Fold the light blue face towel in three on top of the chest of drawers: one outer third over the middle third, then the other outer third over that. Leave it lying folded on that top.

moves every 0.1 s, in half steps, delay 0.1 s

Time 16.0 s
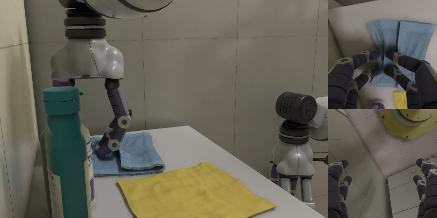C512 R593636483500600500485500401202t529383735i529616735m471616735r471384735e696587529 L459559423500600500599500515013t529521731i529483730m471483730r471518730e537471334

L500508498t500502501m500497502r500503502
Lt500502502i500497502m500497502r500504502
Li500499501m500499501r500502502
L500508500t500501501
Lt500498500i500505499m500505499r500497500
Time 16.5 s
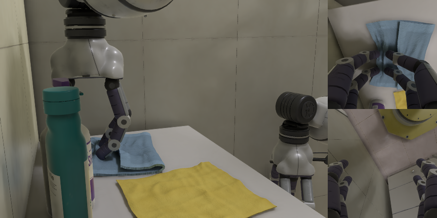C512 R593636483500600500485500401202t529383735i529616735m471616735r471384735e696587529 L459559423500600500599500515015t529521733i529480733m471480733r471518732e537471334

Lt500494499i500510497m500510497r500493498
L500508498r500492498
Lt500495499i500507498m500508498r500493498
Lt500496499i500506498m500507498r500493498
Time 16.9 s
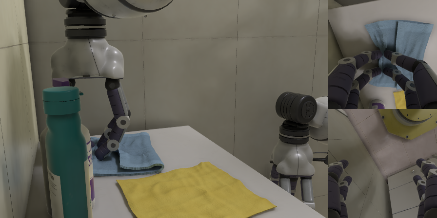C512 R593636483500600500485500401202t529383735i529616735m471616735r471384735e696587529 L459559423500600500599500515004t529516732i529487732m471486732r471515732e537471334

Lt500496499
Li500506498m500507498r500492498
Lt500496499
Lt500495499i500507498
Lm500508497
Lr500492497
Lt500495498i500508497r500491497
Lm500509497
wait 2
L500494500500500500500
L502486500
L508466500t500494498
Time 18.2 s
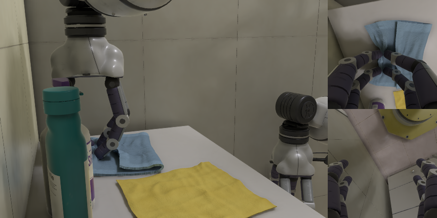C512 R593636483500600500485500401202t529383735i529616735m471616735r471384735e696588529 L459558423500600500599500515003t529515733i529487732m471486733r471514733e537470334

L517448502
L530440505
L541448507
L543450506
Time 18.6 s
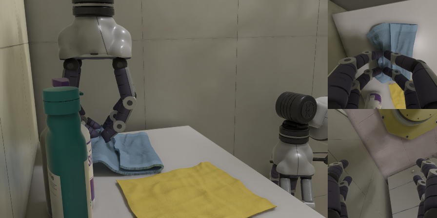C512 R593636483500600500485500401202t529383735i529616735m471616735r471384735e696587529 L464547424499600500599501515002t529515733i529487732m471486733r471514733e536465330

L545458506i500509497
L538494505
L528534504
L515558503r500490497
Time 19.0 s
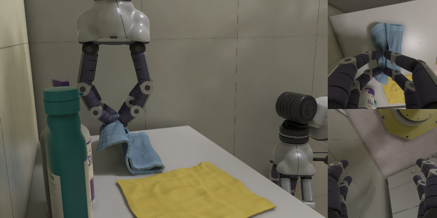C512 R593636483500600500485500401202t529383735i529616735m471616735r471384735e696587529 L473542425498600500599502515002t529515733i529487733m471486733r471514733e536461324

L504554501
L500540502
L498526500t500493498m500510496
hold
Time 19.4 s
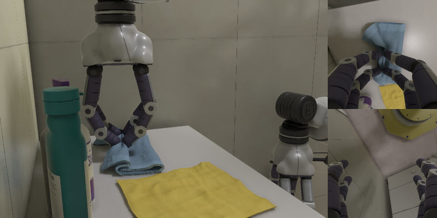C512 R593636483500600500485500401202t529383735i529616735m471616735r471384735e696588529 L474553425500600500599500515002t529515733i529487733m471486733r471513733e536467324

hold
L500502500i500510496m500511496r500490496
hold
hold
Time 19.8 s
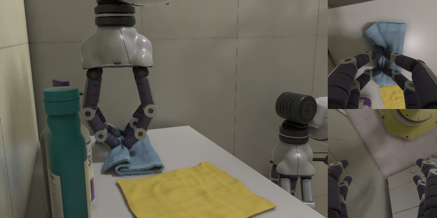C512 R593636483500600500485500401202t529383735i529616735m471616735r471384735e696587529 L474554425500600500599500515002t529515733i529487733m471486733r471514733e536468324

Lt500493497
L500492500500502500500
L500478500500508500500
L500470500500518500500
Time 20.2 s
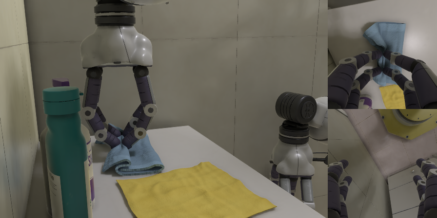C512 R593636483500600500485500401202t529383735i529616735m471616735r471384735e696587529 L474553425500600500599500513002t529515733i529487733m471486733r471514733e536468324

L500470500500528500500
L498478500500534500500
L498486500498536500500
L500496500498536500500
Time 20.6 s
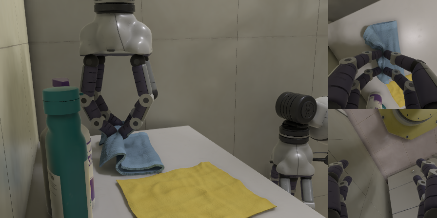C512 R593636483500600500485500401202t529383735i529616735m471616735r471384735e696587529 L474547425500600500600500491002t530515733i529487733m471486733r471513733e535465324

L500502500500536500500
L500510500500532500500
L500516500500524500500
L500524500500514500500
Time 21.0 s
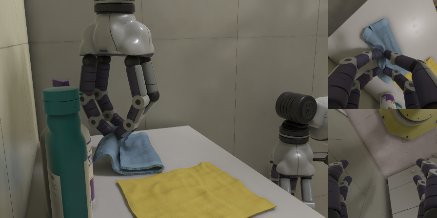C512 R593636483500600500485500401202t529383735i529616735m471616735r471384735e696587529 L474548425499600500594500466002t530515733i529487733m471486733r471513733e535465324

L500528500
L500524500500494500500
L500512500500482500500
L500502500500474500500
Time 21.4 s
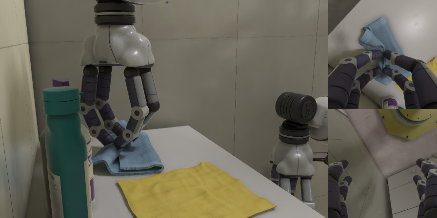C512 R593636483500600500485500401202t529383735i529616735m471616735r471384735e696587529 L474553425500600500594500466002t530515733i529488733m471486733r471513733e536468324

L502500500500466500500
L500500500500464500500
L500500500500464500500
L500500500500464500500
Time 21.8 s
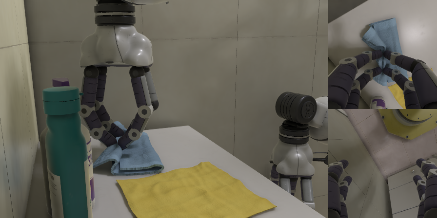C512 R593636483500600500485500401202t529383735i529616735m471616735r471384735e696587529 L474553425500600500600500491002t529515733i529488733m471486733r471513733e536468324

L500500500500468500500
L500500500500476500500
L500500500500484500500
L500500500500492500500
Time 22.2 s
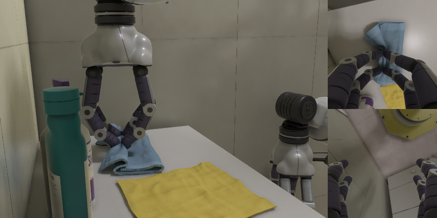C512 R593636483500600500485500401202t529383735i529616735m471616735r471384735e696587529 L474553425500600500599500513001t529515733i529488733m471487733r471513733e536468324

hold
hold
L502502500t500494498i500508497m500509497r500491497
L504504501502500500500t500500499i500500499m500501499r500499499
L506504501t501508501i500490501m500491501r500509501
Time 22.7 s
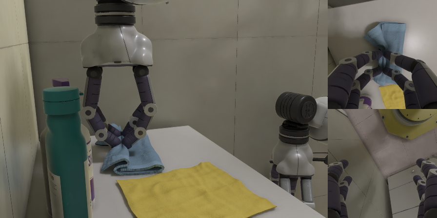C512 R593636483500600500485500401202t529383735i529616735m471616735r471384735e696587529 L474553425500600500599500515002t529515733i529487733m471487733r471514733e536468324

L510504500i500490502m500491501r500509501
L517504502t500516501i500482502m500482501r500517501
L524502505t500507501i500492501m500492501r500508501
L528500504t500510500i500489500m500489500r500511500
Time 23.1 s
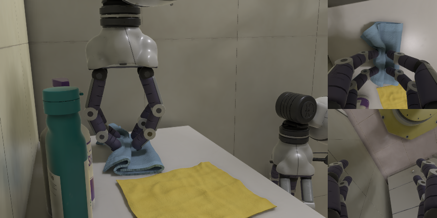C512 R593636483500600500485500401202t529383735i529616735m471616735r471384735e696587529 L477554426499600501599500515029t529528734i529473735m471473734r471527734e535469322

L532500505m500494500
L536500506
L539500507i500497500
L541500507i500499500
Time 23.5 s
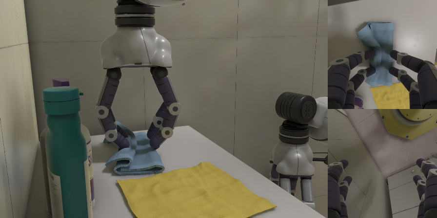C512 R593636483500600500485500401202t529383735i529616735m471616735r471384735e696587529 L485554427499600501599501516044t530535734i529465734m471466734r471534734e535468319

L543500506
L545500506i500501500
L549498507t500507500i500494500m500493500r500507500
L546490506t500518500i500482500m500481500r500519500
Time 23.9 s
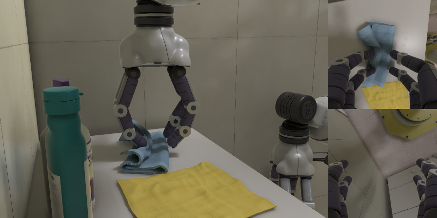C512 R593636483500600500485500401202t529383735i529616735m471616735r471384735e696587529 L494554428499600501599501516045t530535734i529464735m471465734r471535734e535469317

L544478504t500526500i500474500m500473500r500527500
L531460501
L518444498m500489500
L507436496i500496500
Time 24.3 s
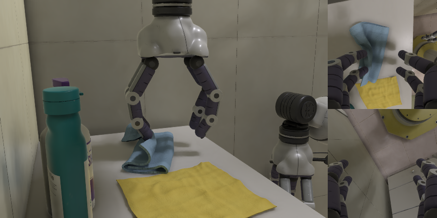C512 R593636483500600500485500401202t529383735i529616735m471616735r471384735e696587529 L503547429498600501599502515096t530561734i529440735m471439734r471561734e535466315

L501434496
L494438493
L490440494
L492448494
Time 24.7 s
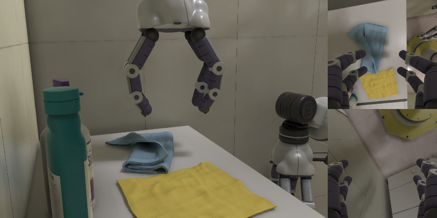C512 R593636483500600500485500401202t529383735i529616735m471616735r471384735e696587529 L503533428499600501599501515099t530562734i529438735m471438735r471563734e535459314

L493458496
L493472497
L498484499
hold
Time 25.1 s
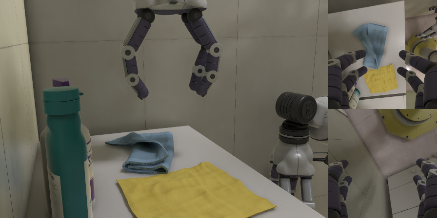C512 R593636483500600500485500401202t529383735i529616735m471616735r471384735e696587529 L502525427500600501599500515099t530562734i529438735m471438735r471563734e536455314

L498498500
hold
hold
L496504493500490498500t500494500i500506500m500506500r500494500
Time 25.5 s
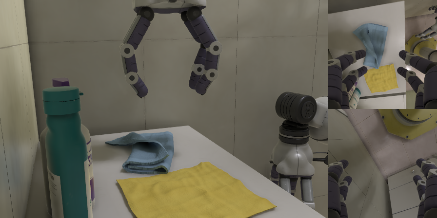C512 R593636483500600500485500401202t529383735i529616735m471616735r471384735e696587529 L501525427500600501599500515099t530562734i529438735m471438735r471563734e536454314

L489508486500480498500t500488500i500512500m500512500r500488500
L478518478501474498500t500488500i500512500m500512500r500488500
L475526471503468497500t500488500i500512500m500512500r500488500
L474530467503466497500t500488500i500512500m500512500r500488500
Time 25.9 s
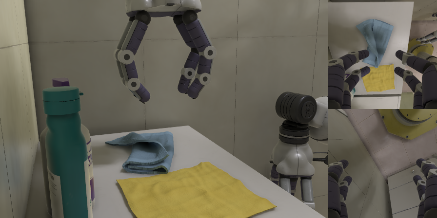C512 R593636483500600500485500401202t529383735i529616735m471616735r471384735e696587529 L498527423501600501595498531076t530550734i529449735m471449735r471552734e536455312

L472534468503466497500t500488500i500512500m500512500r500488500
L473536471501466498500t500488500i500513500m500512500r500488500
L477538473501466498500t500488500i500512500m500512500r500488500
L480542474501466498500t500488500i500513500m500512500r500488500
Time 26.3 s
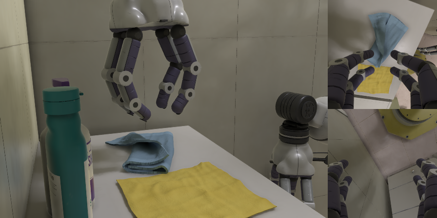C512 R593636483500600500485500401202t529383735i529616735m471616735r471384735e696587529 L492535417503600503583495556045t530534734i529464735m471464735r471537734e536460306

L480544476503466497500t500488500i500513500m500512500r500488500
L483546481501466498500t500495500i500506500m500511500r500489500
L486546483501466498500t500495500i500506500m500506500r500495500
L491542490501466498500t499500500i500501500m500501500r500499500
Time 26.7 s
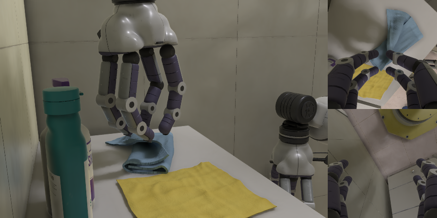C512 R593636483500600500485500401202t529383735i529616735m471616735r471384735e696587529 L489545412505600506565492576020t530522734i529476735m471478735r471523735e536466301

L494536493501468498500t500497499i500506498m500504498r500497498
L497532497502478500500t500501500i500501500m500501500r500499500
L500522498502490501500t500497499i500506498m500506498r500495499
L501514498t500494498i500509497m500509497r500491497
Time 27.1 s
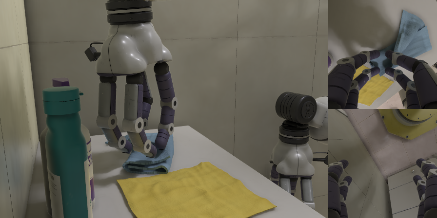C512 R593636483500600500485500401202t529383735i529616735m471616735r471384735e696587529 L487553411505600508548490587015t529521734i529480734m471480734r471521734e537471299

L500510498t500491497i500512495m500512495r500488495
L498504500500500500500i500509497m500509497r500491497
Lt500505502i500492503m500492503r500507503
Lt500507503i500490504m500491504r500508504
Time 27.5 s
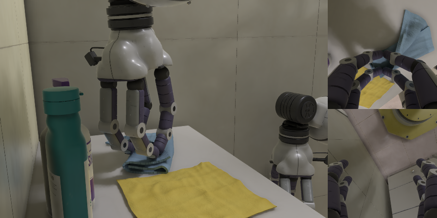C512 R593636483500600500485500401202t529383735i529616735m471616735r471384735e696587529 L487554410505600508547490588000t529513732i529490731m471489731r471512731e537472298

hold
hold
L500502500
L500504500
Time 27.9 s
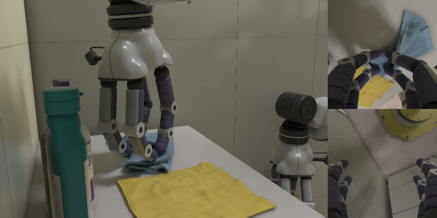C512 R593636483500600500485500401202t529383735i529616735m471616735r471384735e696587529 L487554410505600508547490588013t529520735i529481734m471481734r471519734e537472298

L500506500
L500506500
L500506500
L500506500
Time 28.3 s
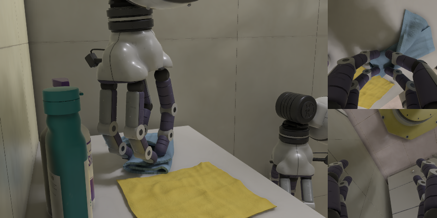C512 R593636483500600500485500401202t529383735i529616735m471616735r471384735e696587529 L487556410505600508547490588014t529520735i529481734m471481734r471519734e537472298

Lm500499500
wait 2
L500502502
L500504502
L503504503500498502500
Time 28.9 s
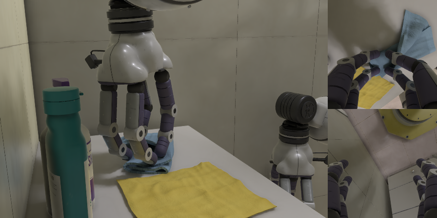C512 R593636483500600500485500401202t529383735i529616735m471616735r471384735e696587529 L487556411505600508547490588014t529520735i529481734m471481734r471519734e537473298

L507504511499498502500m500499501
L508504517497500503500t500508500i500491500m500490501r500509500
L509504521495500503500t500510500i500490500m500489500r500511500
L510502518t500513500i500489500m500486500r500514500
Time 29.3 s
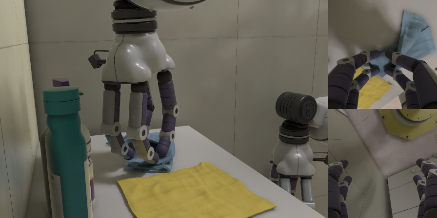C512 R593636483500600500485500401202t529383735i529616735m471616735r471384735e696587529 L488556412503600507547492588017t529522734i529479734m471479734r471520734e537472300

L510504518498500500500t500514499i500491500m500484500r500516500
L510504516498502500500t500515499i500491500m500483500r500517500
L510504516t500516499i500490500m500481500r500519500
L510504516499500502500t500516500i500488500m500479500r500519500
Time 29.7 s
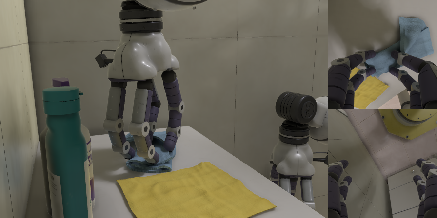C512 R593636483500600500485500401202t529383735i529616735m471616735r471384735e695587529 L490556416502600505547495588048t529539734i529466734m471463733r471538734e536472305

L508506517t500508501i500488500m500479500r500511500
L508504517t500507501i500485500m500476500r500508500
L508504515500500500500m500480500r500503501
L509504514t500513501i500486500m500478500r500508501
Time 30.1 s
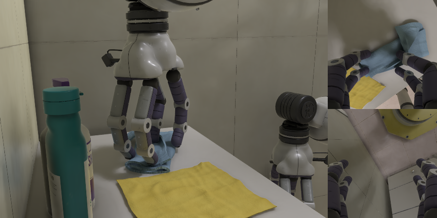C512 R593636483500600500485500401202t529383735i529616735m471616735r471384735e695587529 L492557420501600503547496588077t529553734i529451734m471442733r471555734e536471308

L510504516500500500500t500513500m500483500
L510504516t500516500i500489500m500484500r500510500
L508506517500500500500t500515499i500490500m500486500r500510499
L508504515t500516499i500488500m500487500r500512500
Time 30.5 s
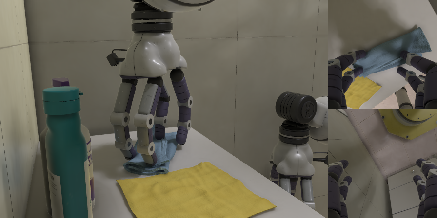C512 R593636483500600500485500401202t529383735i529616735m471616735r471384735e695587529 L494557424501600503547497588106t529568734i529436734m471422733r471564735e536471311

L509504514t501515499i500489500m500487500r500511500
L510504516t501515499i500488500m500487500r500512500
L510504516t500514500i500489500m500488500r500511500
L510504516t500511500i500489500m500490500r500511500
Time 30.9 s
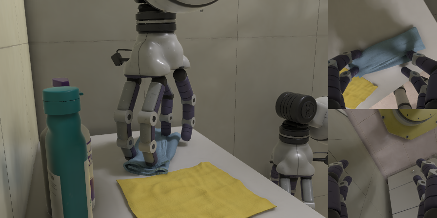C512 R593636483500600500485500401202t529383735i529616735m471616735r471384735e695587529 L496557427501600502546498589140t530588733i529422735m471408733r471578735e535471315

L509506514t500503501i500486500m500490500r500511500
L507504513t500498501i500487500r500509500
L504504507t500503501i500483499m500490500r500512500
L502504501502500500500i500487499m500494501
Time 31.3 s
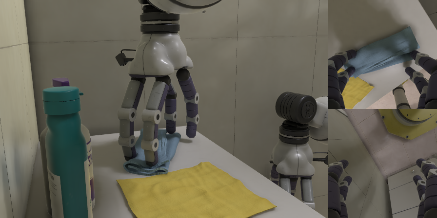C512 R593636483500600500485500401202t529383735i529616735m471616735r471384735e695587529 L498557430501600502547498588165t530596734i529406735m471396733r471592735e535471317

L500506498i500497500m500497501
Li500503500m500502501
Li500505500m500504501
Lt500498500i500501500m500501501
Lt500494501i500505502m500508503r500494501
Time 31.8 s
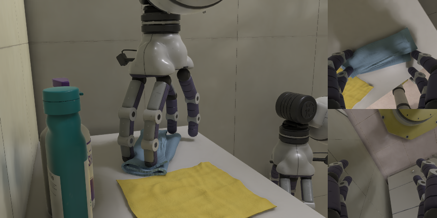C512 R593636483500600500485500401202t529383735i529616735m471616735r471384735e696587529 L498557431500600501546499589176t530601735i529398734m471390733r471600735e535471318

Lt500491502i500511503m500515504r500488502
Lt500490501i500515503m500519504r500485502
hold
L500500500500500500500i500505501r500495501
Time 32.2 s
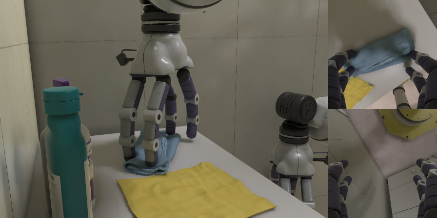C512 R593636483500600500485500401202t529383735i529616735m471616735r471384735e696587529 L498557430500600501547499588158t530592736i529408737m471397735r471589737e535471318

L500488500502500500500t500501500i500499500m500507502r500501500
L502472501506500499500t500508500i500492499m500499500r500510499
L504452499t500513499i500486497m500492498r500516498
L504434499t500512498i500487497m500491497r500515497
